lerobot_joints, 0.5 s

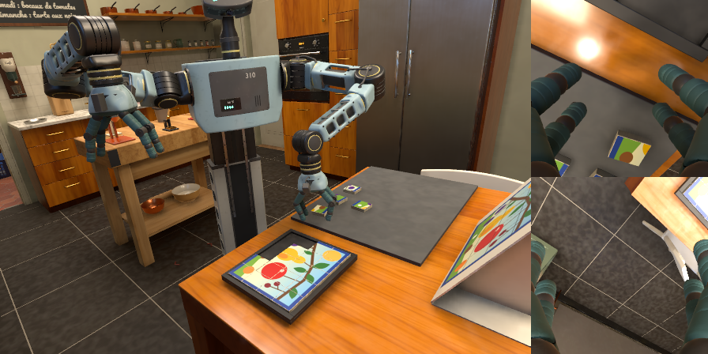R joints 125 69 -109 98 -75 102 144, 451 -362 366, -1 0 -100, 43 91 0, 112, tips 19 -66 131, 19 66 131, -19 66 131, -19 -66 131. L joints 84 33 -113 109 -111 68 -48, 414 105 72, 11 4 -99, -64 -76 -10, 59, tips 19 38 131, 19 -37 131, -19 -37 131, -19 38 131. Torso joints 743. Base. Camera 1146 -302 526, -88 31 -36, 36 93 -9
{"right_j1.pos": 125.2, "right_j2.pos": 68.6, "right_j3.pos": -108.8, "right_j4.pos": 98.2, "right_j5.pos": -75.4, "right_j6.pos": 102.3, "right_j7.pos": 144.3, "right_grip.pos": 100, "right_thumb_x.pos": 18.6, "right_thumb_y.pos": -65.9, "right_thumb_z.pos": 131.1, "right_index_x.pos": 18.6, "right_index_y.pos": 65.7, "right_index_z.pos": 131.2, "right_middle_x.pos": -18.6, "right_middle_y.pos": 65.7, "right_middle_z.pos": 131.2, "right_ring_x.pos": -18.6, "right_ring_y.pos": -65.7, "right_ring_z.pos": 131.2, "left_j1.pos": 84.5, "left_j2.pos": 33.1, "left_j3.pos": -113.3, "left_j4.pos": 109.1, "left_j5.pos": -111.0, "left_j6.pos": 68.3, "left_j7.pos": -48.1, "left_grip.pos": 53, "left_thumb_x.pos": 18.6, "left_thumb_y.pos": 37.8, "left_thumb_z.pos": 130.6, "left_index_x.pos": 18.6, "left_index_y.pos": -37.2, "left_index_z.pos": 130.9, "left_middle_x.pos": -18.6, "left_middle_y.pos": -37.1, "left_middle_z.pos": 130.8, "left_ring_x.pos": -18.6, "left_ring_y.pos": 37.6, "left_ring_z.pos": 130.9, "t1.pos": 743.4, "forward.pos": 0.0, "left.pos": 0.0, "turn_left.pos": 0.0}

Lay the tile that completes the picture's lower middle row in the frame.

{"right_j1.pos": 125.3, "right_j2.pos": 68.5, "right_j3.pos": -108.8, "right_j4.pos": 98.1, "right_j5.pos": -75.4, "right_j6.pos": 102.4, "right_j7.pos": 144.3, "right_grip.pos": 100, "right_thumb_x.pos": 18.6, "right_thumb_y.pos": -65.8, "right_thumb_z.pos": 131.2, "right_index_x.pos": 18.6, "right_index_y.pos": 65.7, "right_index_z.pos": 131.2, "right_middle_x.pos": -18.6, "right_middle_y.pos": 65.7, "right_middle_z.pos": 131.2, "right_ring_x.pos": -18.6, "right_ring_y.pos": -65.7, "right_ring_z.pos": 131.2, "left_j1.pos": 85.7, "left_j2.pos": 69.6, "left_j3.pos": -121.6, "left_j4.pos": 133.3, "left_j5.pos": -121.0, "left_j6.pos": 66.6, "left_j7.pos": -28.0, "left_grip.pos": 53, "left_thumb_x.pos": 18.6, "left_thumb_y.pos": 38.0, "left_thumb_z.pos": 130.7, "left_index_x.pos": 18.6, "left_index_y.pos": -38.1, "left_index_z.pos": 130.9, "left_middle_x.pos": -18.6, "left_middle_y.pos": -37.2, "left_middle_z.pos": 130.8, "left_ring_x.pos": -18.6, "left_ring_y.pos": 38.3, "left_ring_z.pos": 131.0, "t1.pos": 742.5, "forward.pos": 0.0, "left.pos": 0.0, "turn_left.pos": 0.0}
